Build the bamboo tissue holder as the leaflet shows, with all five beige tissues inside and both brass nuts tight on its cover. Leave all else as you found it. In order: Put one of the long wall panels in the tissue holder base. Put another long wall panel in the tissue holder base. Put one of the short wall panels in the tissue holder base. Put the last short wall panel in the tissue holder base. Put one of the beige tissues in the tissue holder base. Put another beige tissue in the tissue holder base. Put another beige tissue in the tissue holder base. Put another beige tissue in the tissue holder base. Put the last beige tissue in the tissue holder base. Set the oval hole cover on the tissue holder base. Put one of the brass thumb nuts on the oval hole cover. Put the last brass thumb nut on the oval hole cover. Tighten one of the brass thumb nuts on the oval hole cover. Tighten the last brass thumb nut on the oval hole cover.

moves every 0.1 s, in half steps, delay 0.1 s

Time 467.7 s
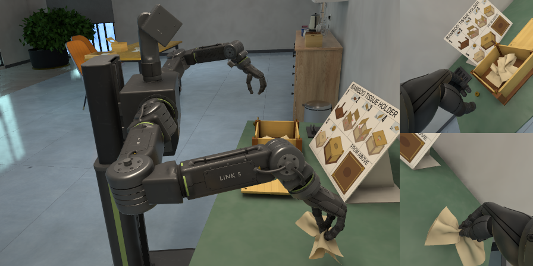C522 R558618397500600500600500493000t512535605i519542605m502541605r490538603l477540592e461583397 L555597605500600499407500537020t512477604i518445606m503444606r489444602l477442592e472567654

hold
hold
hold
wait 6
R498494522500496500500
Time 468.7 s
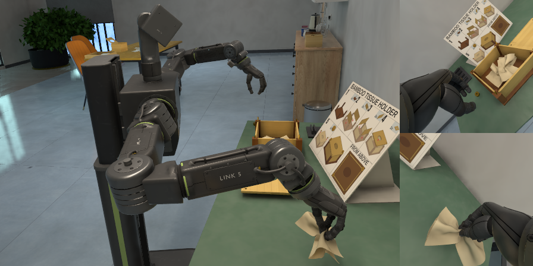C522 R558618397500600500600500493000t512535605i519542605m502541605r490538603l477540592e461583397 L555597605500600499407500537020t512477604i518445606m503444606r489444602l477442592e472567654

R500492549500492500500
R501486586500486500500
R502482616500480500500
R503478635500476500500
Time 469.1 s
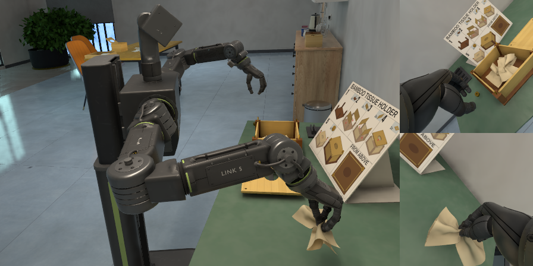C522 R558616408500600500600500499000t512535605i519542605m502541605r490538603l477540592e462583397 L555597605500600499407500537020t512477604i518445606m503444606r489444602l477442592e472567654

R503478645502474500500
R502478647502474500500
R502480649502474500500
R502480649502474500500
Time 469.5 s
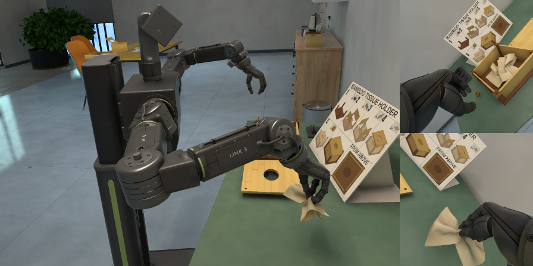C522 R559614427500600499599500511000t512535605i519542605m502541605r490538603l477540592e466581397 L555597605500600499407500537020t512477604i518445606m503444606r489444602l477442592e472567654

R502478651502474500500
R502478651502474500500
R502478649502474498500e586458521
R502478649502474498500
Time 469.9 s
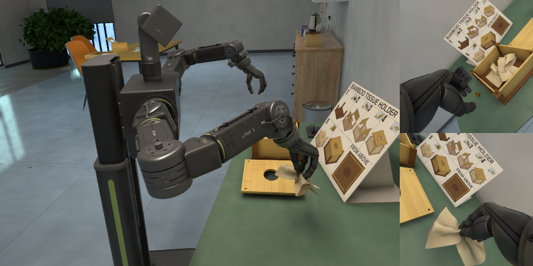C522 R559610453500600500597501526000t512536605i519542605m502542605r490538603l477540592e480575399 L555597605500600499407500537020t512477604i518445606m503444606r489444602l477442592e472567654

R502478647500474498500
R502480647500474500500
R502480649500474500500
R502480649502472500500e605450563
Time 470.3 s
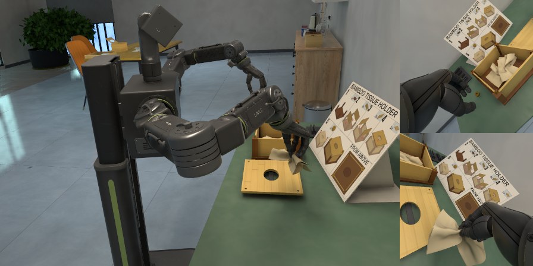C522 R560607473500600499593500537000t512536605i519542605m502542605r490538603l477540592e491569403 L555597605500600499407500537020t512477604i518445606m503444606r489444602l477442592e472567654

R502478649502472500500e603450573
R504480649502472498500e599452583
R504482649502474498500
R508488650502474498500
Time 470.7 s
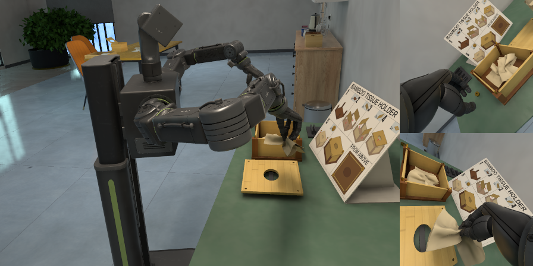C522 R561604496500600499586501551000t512536605i519541605m502542605r490538603l477540592e508561414 L555597605500600499407500537020t512477604i518445606m503444606r489444602l477442592e472567654

R512492648502474498500
R517498647502474500500e583480614
R519502647502474500500
R523506646502474498500
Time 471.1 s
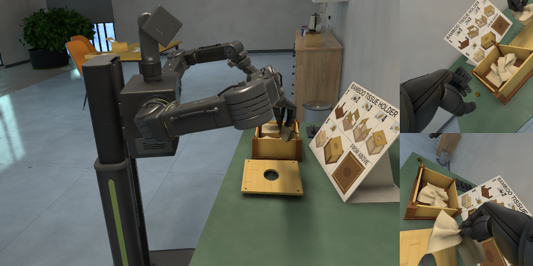C522 R562603520499600499578501562000t512536605i519541605m502542606r490538603l477540592e522557430 L555597605500600499407500537020t512477604i518445606m503444606r489444602l477442592e472567654

R525512647502474498500
R529518643502474498500e556514630
R531520644502474498500e548520632
R534522642502474498500e539526635
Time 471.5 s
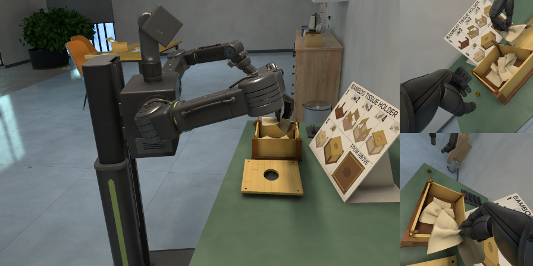C522 R566606543499600499569501572000t511536605i519541605m502542606r490538603l477540592e532557450 L555597605500600499407500537020t512477604i518445606m503444606r489444602l477442592e472567654

R532522638503476496500
R528520619503478496500
R522516595503482496500
R514510559
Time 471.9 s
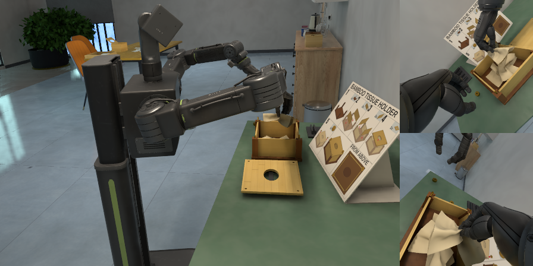C522 R571609564499600499559501581000t511536605i519541605m502542606r490538603l477540592e537561470 L555597605500600499407500537020t512477604i518445606m503444606r489444602l477442592e472567654

R509504530
hold
hold
hold
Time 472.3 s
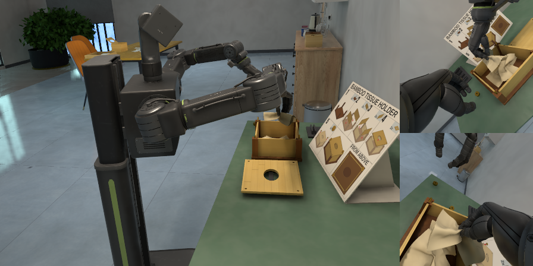C522 R572610569500600500556500583000t511536605i519541605m502542606r490538603l477540592e538563477 L555597605500600499407500537020t512477604i518445606m503444606r489444602l477442592e472567654

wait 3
R499498496
hold
R499498496
hold
hold
R496518497
R496542497
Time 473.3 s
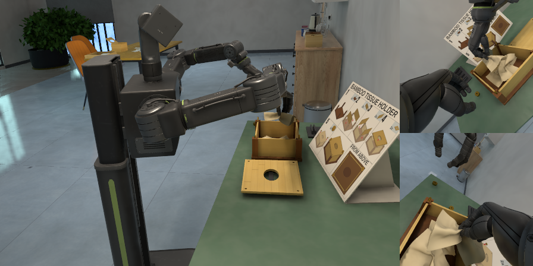C522 R573610569500600500556500583000t511536605i519541605m502542606r490538603l477540592e538564477 L555597605500600499407500537020t512477604i518445606m503444606r489444602l477442592e472567654

R498574498e506534503
R498598498e507546505
R499616496e507556505
R499620496e506560509
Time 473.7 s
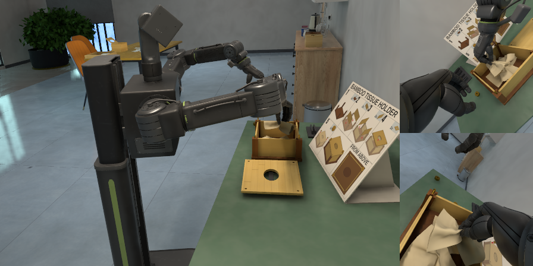C522 R573622569500600500556500583000t511536605i519541605m502542606r490538603l477540592e539568477 L555597605500600499407500537020t512477604i518445606m503444606r489444602l477442592e472567654

R496608497
R496586497
R496554497t503515494i498494497m502498498r499505500l499505501
R498528498t502498499i499506500m501508500r499511501l498511501
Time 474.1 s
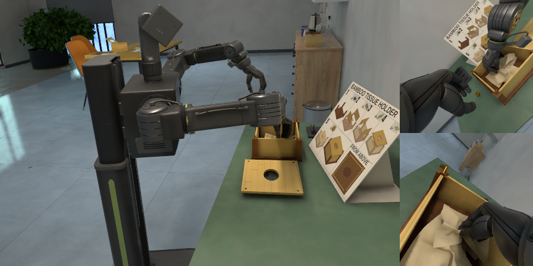C522 R573639569500600500556500583000t511536605i519541605m502542606r489539602l477541592e540577479 L555597605500600499407500537020t512477604i518445606m503444606r489444602l477442592e472567654

Rt501487500i499511500m501513500r500517500l500518500
Rt502484499i500516499m501513499r500512500
Rt501485500i499515499m501510500r501507499
Rt500494500i499508500m500505500r500505500l501504500
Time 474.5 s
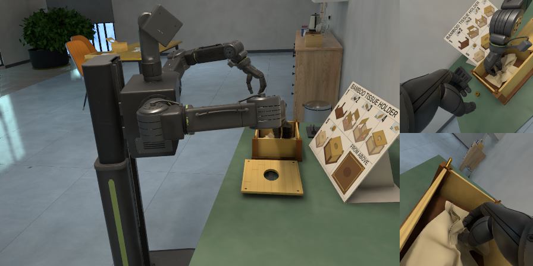C522 R573640569500600500556500583018t513524604i519554605m503555605r489554603l476557592e540578479 L555597605500600499407500537020t512477604i518445606m503444606r489444602l477442592e472567654

Ri499502500
Ri500499501r500503500
hold
hold
hold
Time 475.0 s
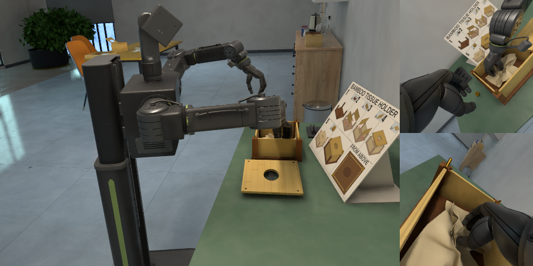C522 R573640569500600500556500583025t512521605i518558606m503558605r489558602l477560592e540578479 L555597605500600499407500537020t512477604i518445606m503444606r489444602l477442592e472567654

R498474498t500495500i500505500m500505500r500505500l500505500
R498448498t500493500i500507500m500507500r500507500l500507500
R498410498
R495384491e496438489
R486384463500504500500e493430460
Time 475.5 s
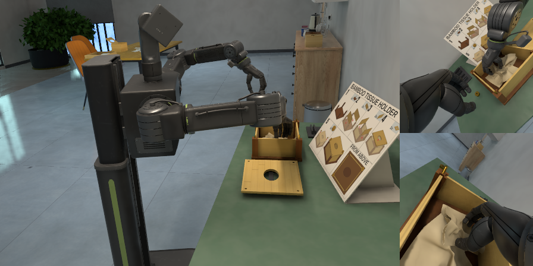C522 R573634569500600500556500583036t512515605i518564606m503564605r489564602l477566592e540575478 L555597605500600499407500537020t512477604i518445606m503444606r489444602l477442592e472567654

R476402431500508500500
R466434394500512500500
R460458371500514502500
R456476358500514502500e469474367
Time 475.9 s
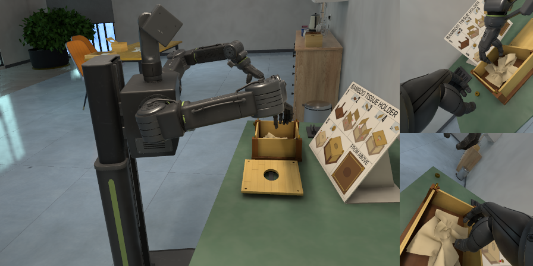C522 R571618561501600500559499581038t512514605i518565606m503565605r489565602l477566592e538565469 L555597605500600499407500537020t512477604i518445606m503444606r489444602l477442592e472567654

R455484354500514502500e459480365
R455488352500516502500e449484365
R453490352500516502500e438490367
R453490352500516502500
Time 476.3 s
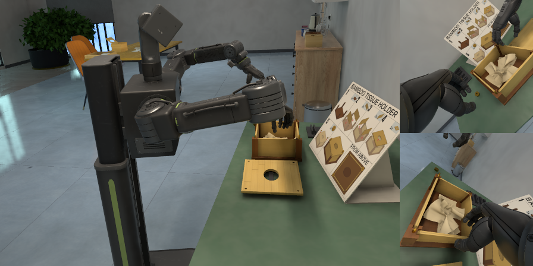C522 R565615539501600501565499576038t512514605i518565606m503565605r489565602l477566592e533561447 L555597605500600499407500537020t512477604i518445606m503444606r489444602l477442592e472567654

R453490352498516502500
R454490350497516504500
R453492352497516504500
R453490352499516504500e384520386
